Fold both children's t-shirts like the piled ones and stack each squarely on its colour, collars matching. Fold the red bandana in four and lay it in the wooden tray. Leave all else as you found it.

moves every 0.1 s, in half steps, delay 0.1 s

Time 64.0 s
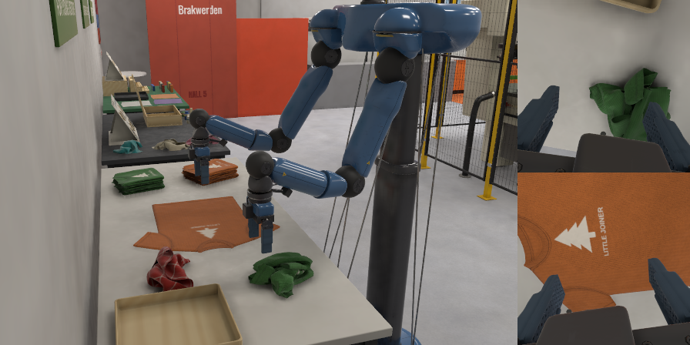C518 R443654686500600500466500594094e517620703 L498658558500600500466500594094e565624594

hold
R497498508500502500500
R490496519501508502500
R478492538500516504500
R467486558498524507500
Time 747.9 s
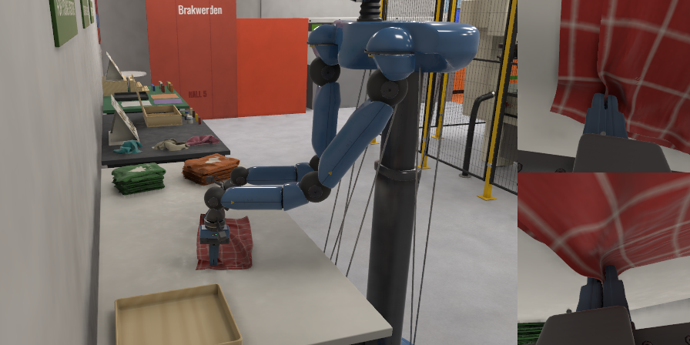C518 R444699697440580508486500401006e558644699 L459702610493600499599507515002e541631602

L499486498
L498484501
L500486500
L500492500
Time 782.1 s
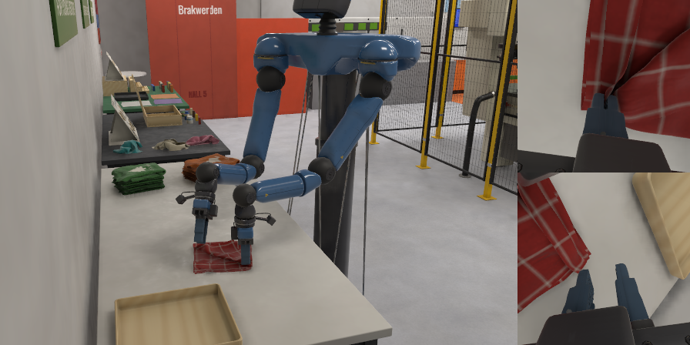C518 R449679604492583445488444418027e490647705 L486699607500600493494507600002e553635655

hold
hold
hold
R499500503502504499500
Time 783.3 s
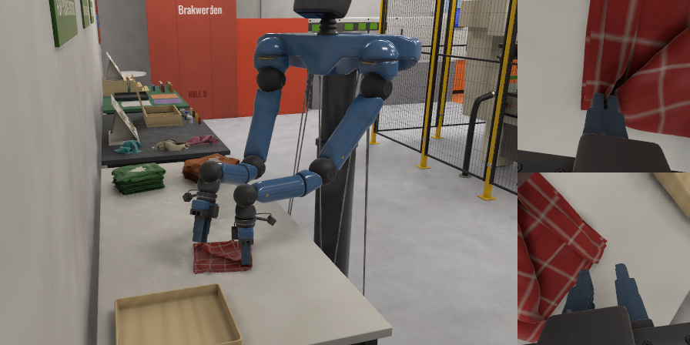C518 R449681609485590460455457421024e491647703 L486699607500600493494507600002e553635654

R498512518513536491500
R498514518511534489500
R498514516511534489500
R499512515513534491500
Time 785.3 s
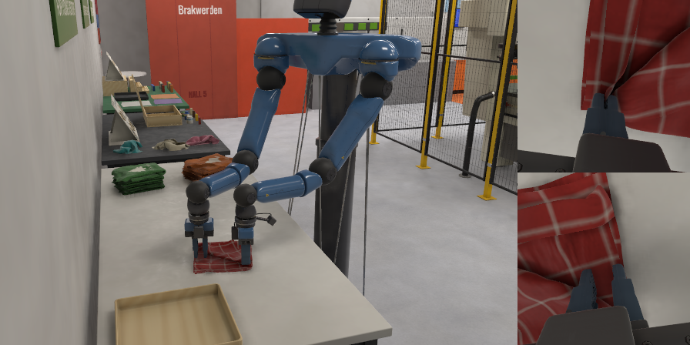C518 R447701622500600500400500494021e484639692 L486699607500600493494507600002e553635654

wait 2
R500500500
R500504500
R500504500
R500504500
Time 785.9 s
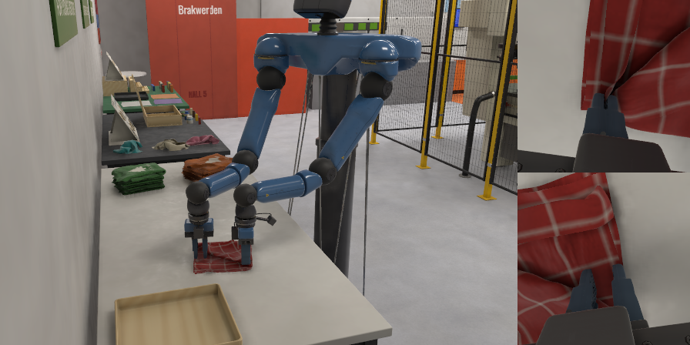C518 R447702621500600500400500494021e484639692 L486699607500600493494507600002e553635654

R500504500
R500506500
R500506500500500500496
R501506502
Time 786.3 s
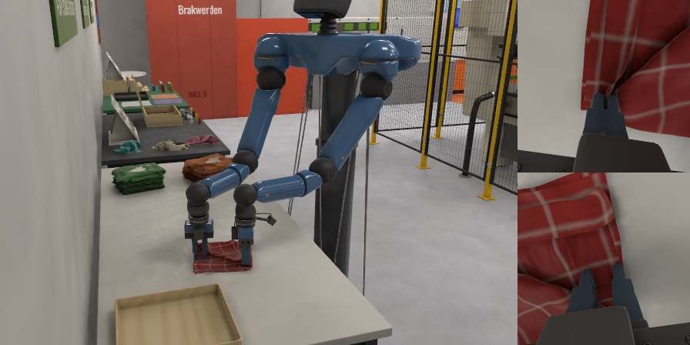C518 R447702621500600500400500494021e484638692 L486699607500600493494507600002e553635654

hold
hold
hold
R503506501
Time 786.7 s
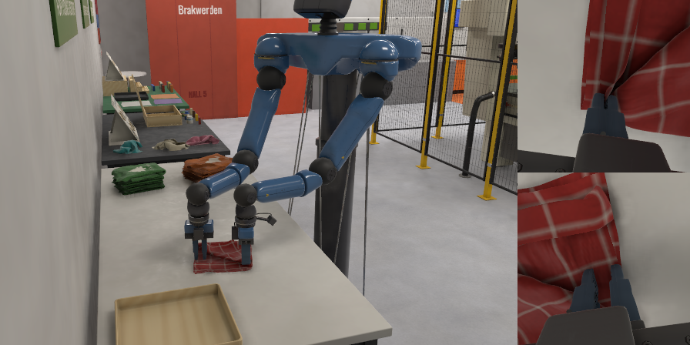C518 R447703621500600500400500494017e484638692 L486699607500600493494507600002e553635654

R503506501500500500497
hold
R503508501500500500493
R503508501502500499493
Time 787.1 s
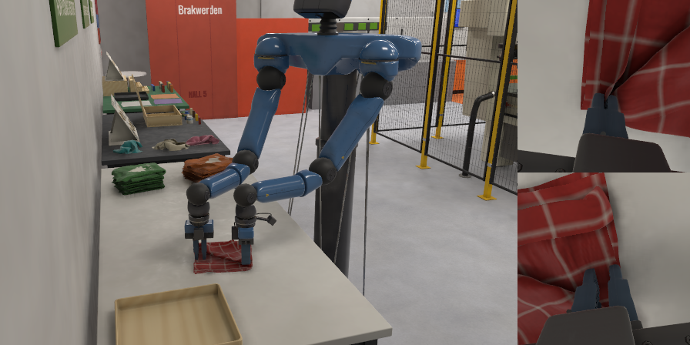C518 R447703621499600500400499494008e484639692 L486699607500600493494507600002e553635654

R503506503501500497495
hold
hold
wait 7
R501498502
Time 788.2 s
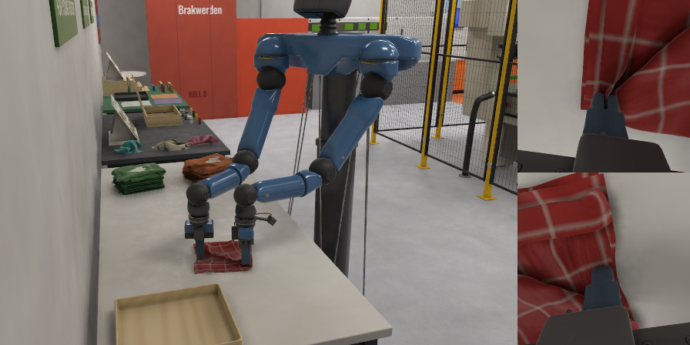C518 R447703621500600500400500494000e484639692 L486699607500600493494507600002e553635654

R501496504
R501494502
R503490501500502500500
hold
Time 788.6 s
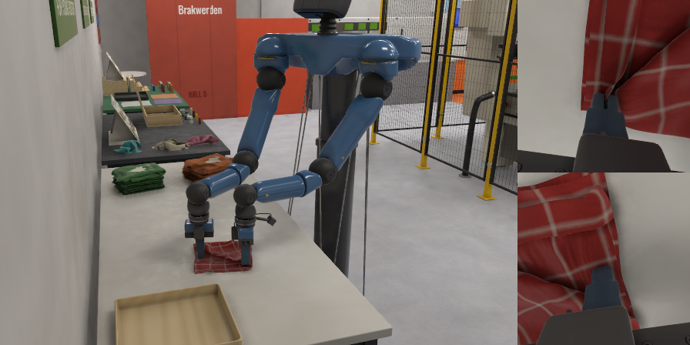C518 R447702622500600500400500494000e484639692 L486699607500600493494507600002e553635654

R501496502
hold
hold
R502500499500500500510
R501498497500500500522
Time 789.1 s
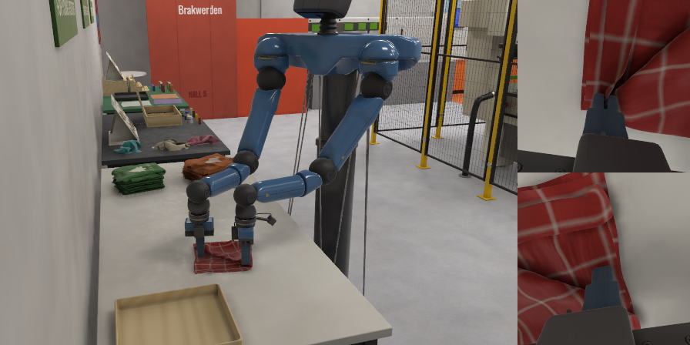C518 R448701622500600500400500495000e484639693 L486699607500600493494507600002e553635654

R502496495
R504494494501498502525
R506496493
R506498493
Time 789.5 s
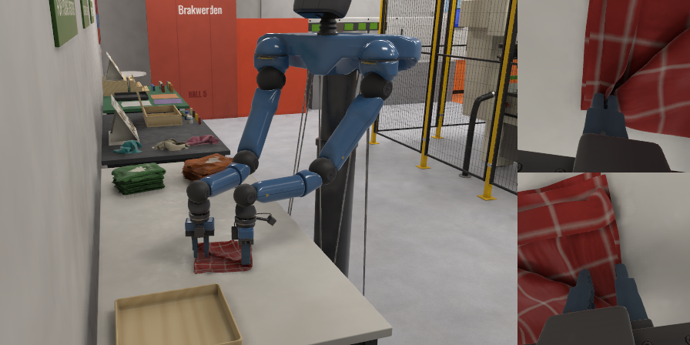C518 R448700621500600500400500494030e485639692 L486699607500600493494507600002e553635654

R505502496
R505506496
R503506497
R502504499
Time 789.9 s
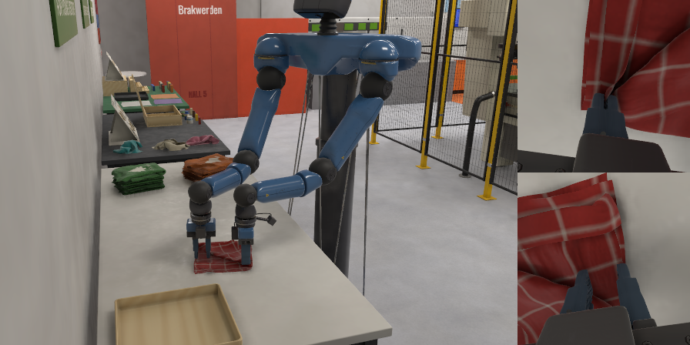C518 R449701620499600500400499494030e485638691 L486699607500600493494507600002e553635654

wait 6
R500498500
hold
hold
hold
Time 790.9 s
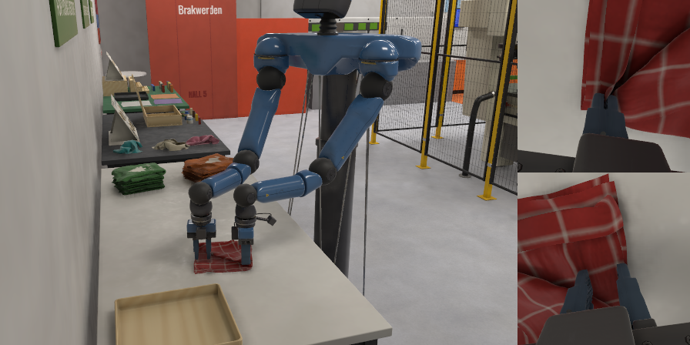C518 R449701620499600500400499494030e485638691 L486699607500600493494507600002e553635654

R500502500
R500504500
R500506500
R500508500
R501508502
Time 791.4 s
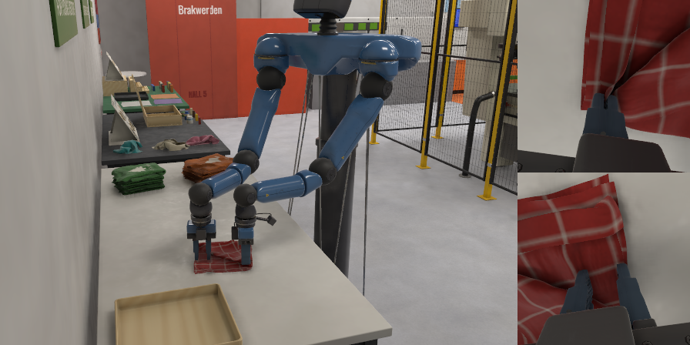C518 R449702620499600500400499494030e485638691 L486699607500600493494507600002e553635654

R501506502
R501508502500500500495
hold
hold
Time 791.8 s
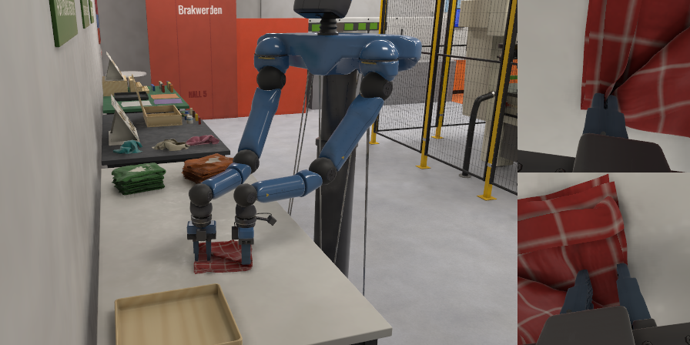C518 R449703619499600500400499494030e485638691 L487699607500600493494507600002e553635654

hold
R501510502
hold
R501508502501500497495
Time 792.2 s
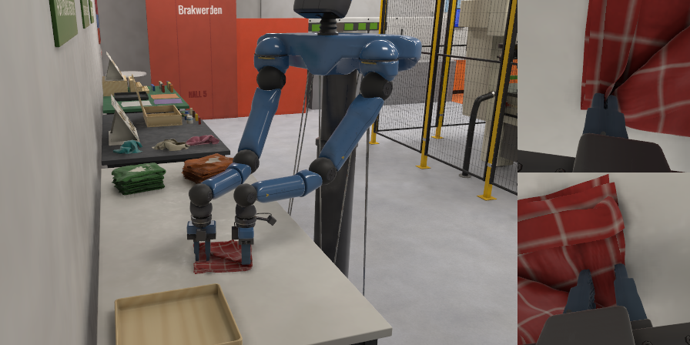C518 R449703619499600500400499494025e485638691 L487699607500600493494507600002e553635654

hold
hold
hold
R503508501500500500495
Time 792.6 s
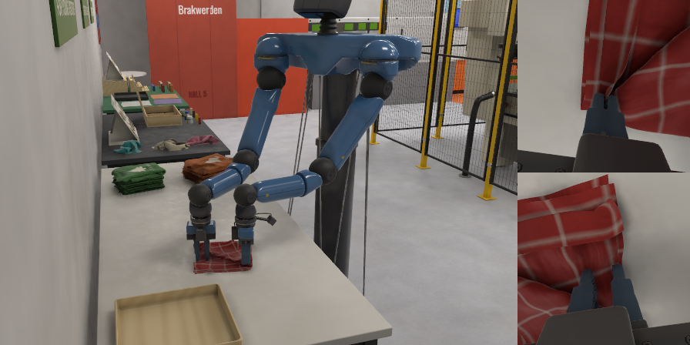C518 R449703619500600500400500494020e485638691 L486699607500600493494507600002e553635654

hold
hold
hold
R503508503501500497492
R503508503501500497492
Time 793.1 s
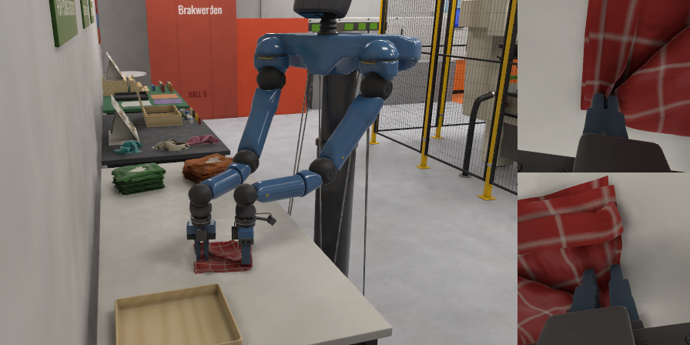C518 R449703619499600500400499494016e485638691 L486699607500600493494507600002e553635654

R501508502502500499495
hold
hold
hold
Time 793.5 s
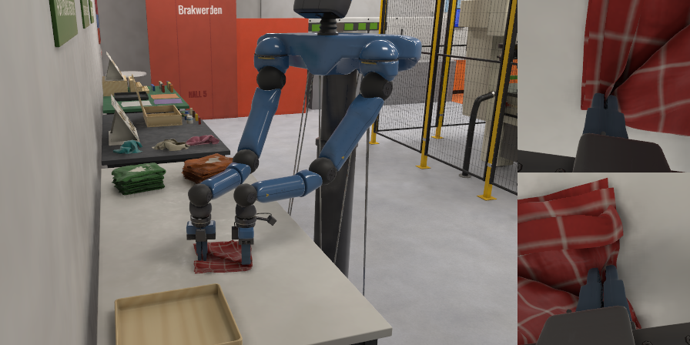C518 R449703619499600500400499494007e485637690 L487699607500600493494507600002e553635654

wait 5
R501506502
hold
hold
R501500502
hold
R501496502
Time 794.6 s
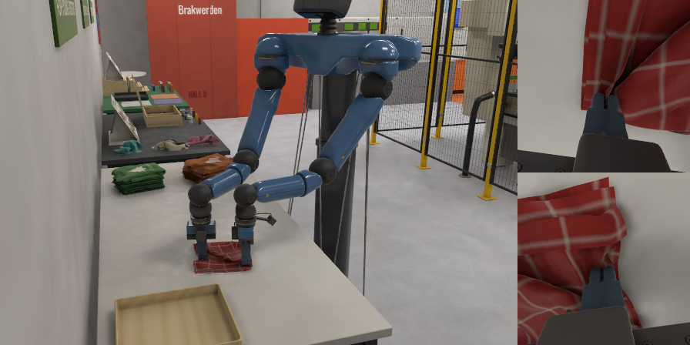C518 R449702619500600501400500494002e485638690 L486699607500600493494507600002e553635654

R501488502
R501486502497500499500
R501488502
R500492504
